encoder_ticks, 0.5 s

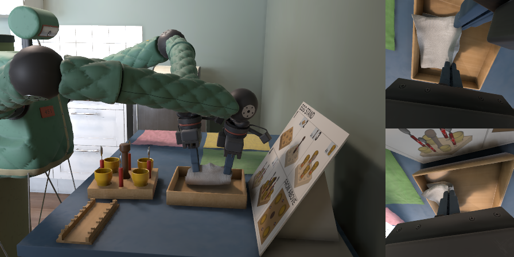R joints 110 40 -117 82 -56 79 26, 876 -252 69, -17 23 -96, 12 -96 -25, 2. L joints 113 -2 -114 81 109 -69 84, 784 -262 71, 15 0 -99, 13 -99 2, 3. Torso joints 461. Base. Camera 994 -1276 419, -21 95 -22, 98 22 2
3300,2501,719,2982,1406,2949,2343,2,3338,2025,748,2969,3292,1268,3000,3,461,0,0,2048

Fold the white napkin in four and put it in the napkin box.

3272,2532,722,2964,1429,2932,2284,0,3312,1969,739,2907,3286,1242,2995,0,461,0,0,2048
